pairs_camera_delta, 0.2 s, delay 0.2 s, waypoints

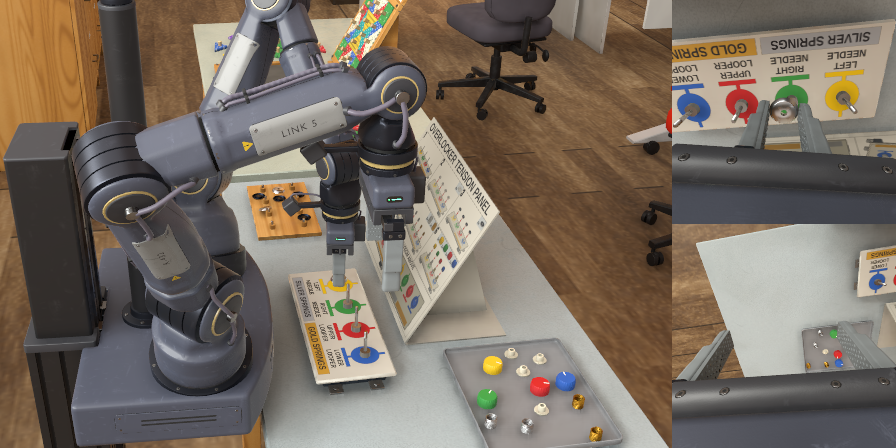R 57 38 1103, -2 87 49, -12 -48 87, 110. L 5 91 1620, -2 87 49, -2 -49 87, 29. Base. Camera 1839, 1 -87 -49

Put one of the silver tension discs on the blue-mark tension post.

R: position x=+0 y=+0 z=+0 | L: position x=+17 y=+26 z=-45 rotation rx=-0.4 ry=+1.3 rz=+0.4 grip=-8 | base forward=+0 left=+0 turn_left=+0.0
